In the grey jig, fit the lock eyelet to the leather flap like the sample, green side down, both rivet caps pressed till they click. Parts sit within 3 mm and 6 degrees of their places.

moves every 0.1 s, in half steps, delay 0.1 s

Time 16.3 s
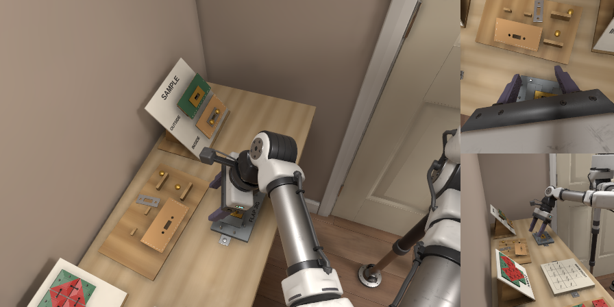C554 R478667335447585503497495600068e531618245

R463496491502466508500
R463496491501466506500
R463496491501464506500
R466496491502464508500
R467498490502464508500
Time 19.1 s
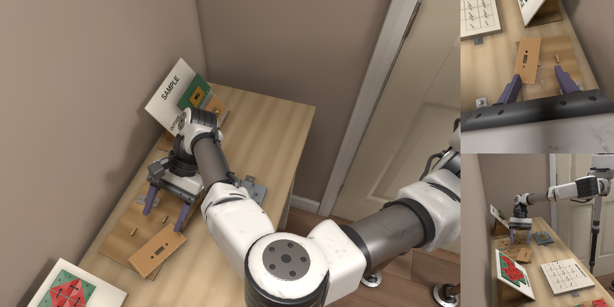C554 R451669325458573446413483546068e508604275

R491486462496524502500
R488488452496530502500
R490498453496528500500
R493506463496522500500
R494512476498516501500
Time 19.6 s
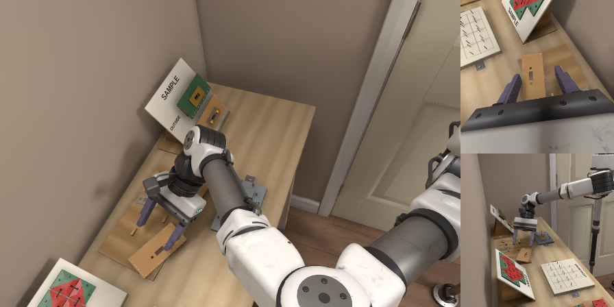C554 R449667315446571455425484564068e517600263

R497514486
R499512494500504500500
R499506498
R500502500
hold
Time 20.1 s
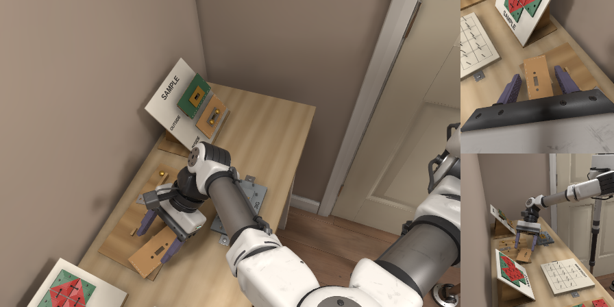C554 R448670312443571459430484570068e520600259

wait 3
R500502500
R500506500
R500512500
R501518502501498502500
R501520502
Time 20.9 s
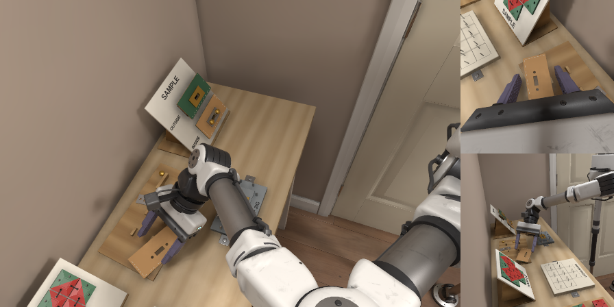C554 R448671312442570459430484570068e520601259

R500520500e496504505
R499516498
R500510500
R500506500
hold
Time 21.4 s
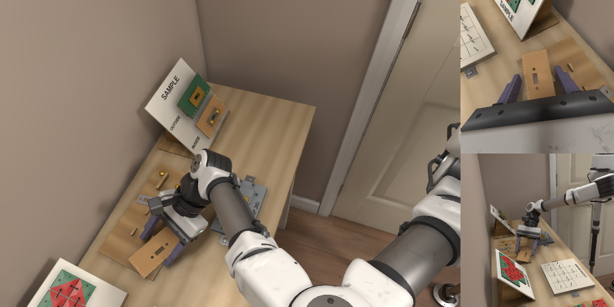C554 R448676312442570458430484569068e519603260

hold
R500500500502500499483
hold
hold
hold
hold
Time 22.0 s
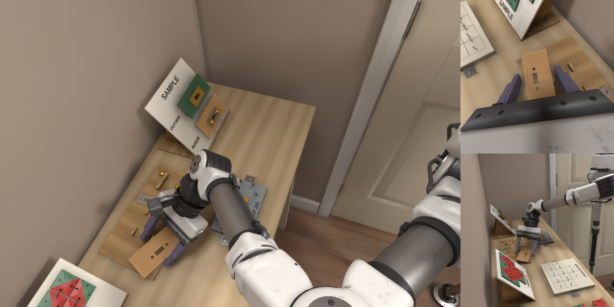C554 R448676312443571459430483569066e519603260

hold
hold
R500500500498500501495
hold
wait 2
R500496500
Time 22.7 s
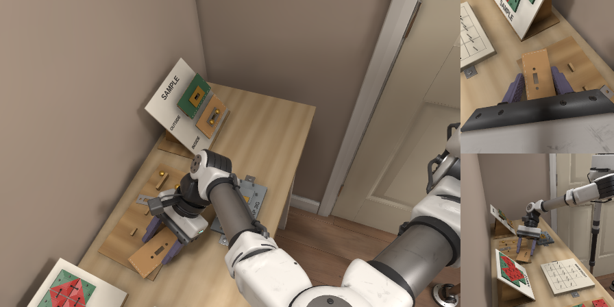C554 R448676312442570458430483569055e519603260

R500490500
R504482503
R513476507501496497500
R526472513500494496500
R544474526497488495500
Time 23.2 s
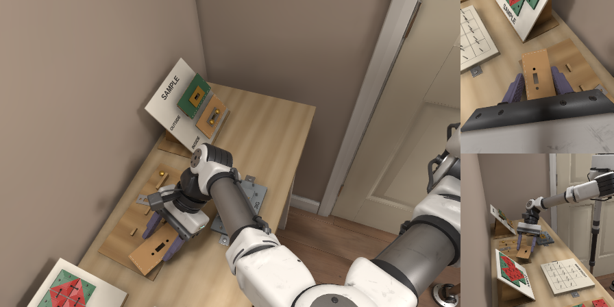C554 R450672313444571458428484568055e519601260

R562478535497484495500
R575482541496480493500
R581488545495478491500e472474549
R585490547497478490500e472464561
R585492547497478490500e475460563
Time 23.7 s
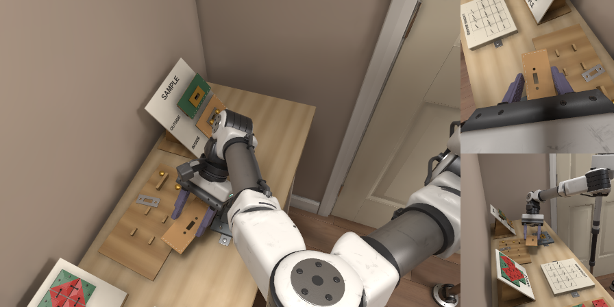C554 R468667323456573447418491556055e514598268

R585494547499478489500e476468565
R581498545499478489500e477484558
R570504537498480492500e481488553
R555512529499486494500e487484548
R534514520500490496500e491490530
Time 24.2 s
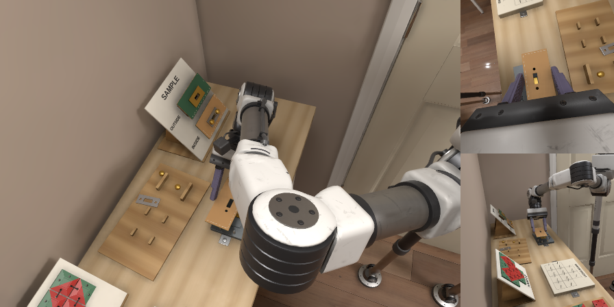C554 R489666334472574439408498540055e508591284

R519514510
R506512503
hold
R500502500
hold
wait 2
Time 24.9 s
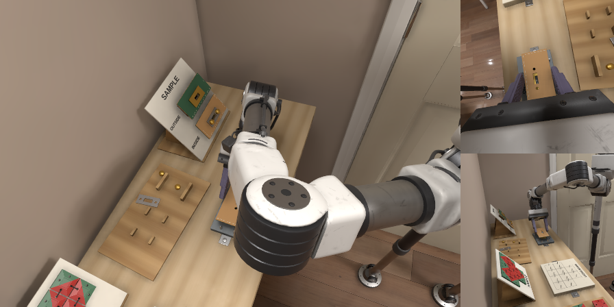C554 R492669336475575438407500537055e507590288

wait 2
R501502502
R501504502500498500500
R500506500498498501500
R500510500
R500512500
R500512500
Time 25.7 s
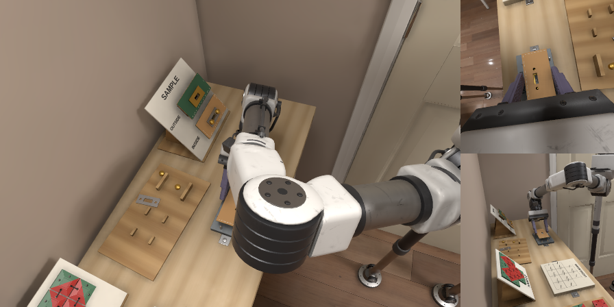C554 R493671336475574438407500536055e506592289

R500510500
R500510500
R500512500
R500512500
R500510500
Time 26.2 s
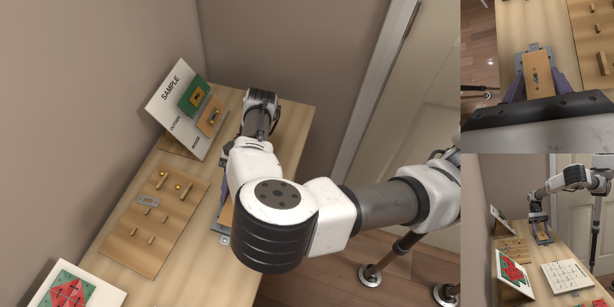C554 R493674336475574438407500537055e505594290

hold
hold
R500504500
hold
hold
R500500500
hold
hold
hold
R500500500500500500512
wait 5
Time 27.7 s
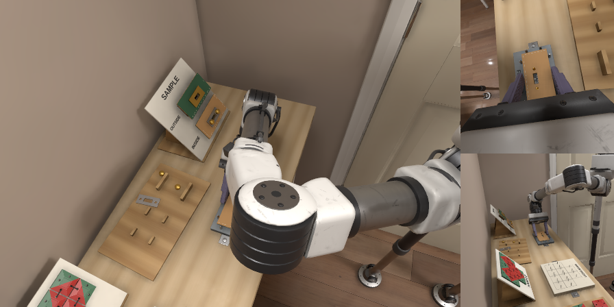C554 R493674336475574438407500537055e505594290

hold
hold
hold
Re502488504
R498496501e504478511
R498490501e507470512
